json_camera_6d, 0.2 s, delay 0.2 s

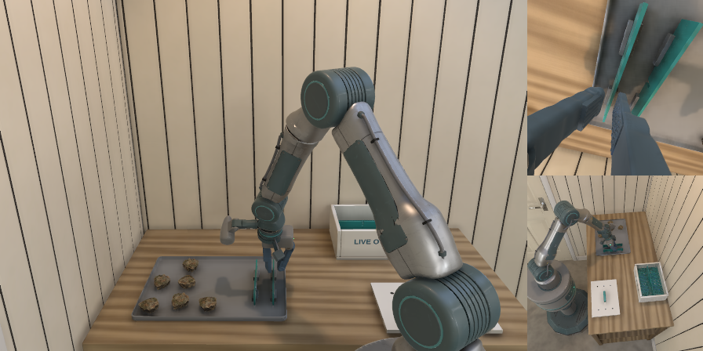R 23 257 1296, 3 76 65, -100 1 3, 16. Base. Camera 755, -2 -94 -35
{"arm": {"position": [0.023, 0.257, 1.296], "rotation": [-0.021, 0.653, -0.757, -0.999, 0.008, 0.035], "gripper": 0.016}, "base": [0.000, 0.000, 0.000]}

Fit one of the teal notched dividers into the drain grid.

{"arm": {"position": [0.025, 0.280, 1.317], "rotation": [-0.020, 0.655, -0.755, -0.999, 0.006, 0.032], "gripper": 0.016}, "base": [0.000, 0.000, 0.000]}
